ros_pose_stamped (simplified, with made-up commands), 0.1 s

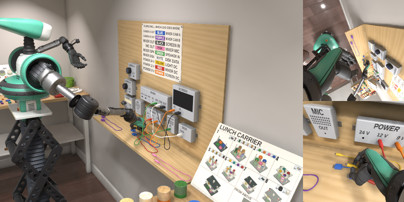R 559 -205 33, 9 51 -85, 99 -15 1, 0, tips 19 35 107, 19 56 108, 7 43 66, -9 40 59, -21 40 53. L 406 253 408, 35 -91 -21, -10 -25 96, 20, tips 15 -29 124, 21 -64 125, 4 -65 125, -12 -65 122, -28 -67 109. Base. Camera -318 -1782 737, 51 82 -28, 85 -53 1
right_pose: {position: {x: 0.5588, y: -0.2054, z: 0.0334}, orientation: {x: -0.731, y: -0.627, z: -0.209, w: 0.171}}
right_gripper: {position: 0.0000}
right_thumb: {thumb_x: 0.0187, thumb_y: 0.0354, thumb_z: 0.1065}
right_index: {index_x: 0.0190, index_y: 0.0557, index_z: 0.1080}
right_middle: {middle_x: 0.0067, middle_y: 0.0435, middle_z: 0.0664}
right_ring: {ring_x: -0.0094, ring_y: 0.0400, ring_z: 0.0591}
right_little: {little_x: -0.0206, little_y: 0.0400, little_z: 0.0534}
left_pose: {position: {x: 0.4058, y: 0.2533, z: 0.4080}, orientation: {x: 0.773, y: 0.072, z: 0.172, w: 0.606}}
left_gripper: {position: 0.0200}
left_thumb: {thumb_x: 0.0145, thumb_y: -0.0292, thumb_z: 0.1240}
left_index: {index_x: 0.0210, index_y: -0.0639, index_z: 0.1249}
left_middle: {middle_x: 0.0041, middle_y: -0.0645, middle_z: 0.1251}
left_ring: {ring_x: -0.0125, ring_y: -0.0646, ring_z: 0.1217}
left_little: {little_x: -0.0277, little_y: -0.0674, little_z: 0.1092}
base: {forward: 0.0000, left: 0.0000, turn_left: 0.000}

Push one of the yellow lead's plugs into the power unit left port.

right_pose: {position: {x: 0.5518, y: -0.2041, z: 0.0409}, orientation: {x: -0.729, y: -0.628, z: -0.208, w: 0.174}}
right_thumb: {thumb_x: 0.0206, thumb_y: 0.0584, thumb_z: 0.0903}
right_index: {index_x: 0.0240, index_y: 0.0339, index_z: 0.0918}
right_middle: {middle_x: 0.0067, middle_y: 0.0435, middle_z: 0.0644}
right_ring: {ring_x: -0.0104, ring_y: 0.0410, ring_z: 0.0571}
right_little: {little_x: -0.0207, little_y: 0.0401, little_z: 0.0522}
left_pose: {position: {x: 0.4061, y: 0.2532, z: 0.4078}, orientation: {x: 0.773, y: 0.073, z: 0.172, w: 0.606}}
left_gripper: {position: 0.0203}
left_thumb: {thumb_x: 0.0146, thumb_y: -0.0290, thumb_z: 0.1240}
left_index: {index_x: 0.0210, index_y: -0.0640, index_z: 0.1249}
left_middle: {middle_x: 0.0041, middle_y: -0.0646, middle_z: 0.1251}
left_little: {little_x: -0.0276, little_y: -0.0672, little_z: 0.1092}
base: {forward: 0.0001, left: 0.0000, turn_left: 0.000}
